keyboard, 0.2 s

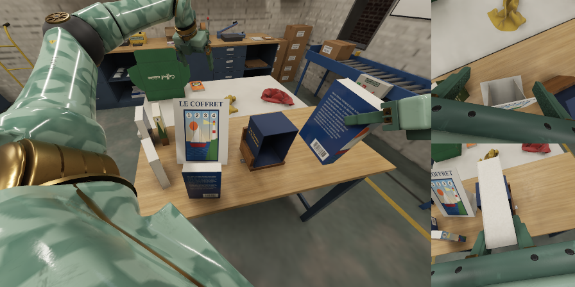R 318 196 267, -15 69 71, 98 0 21, 34. L -73 211 655, 16 92 36, 92 0 -39, 110. Base. Head 41 46. Camera 582, 0 72 70, 100 0 0

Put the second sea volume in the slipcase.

R> a3 f9 s1 x10
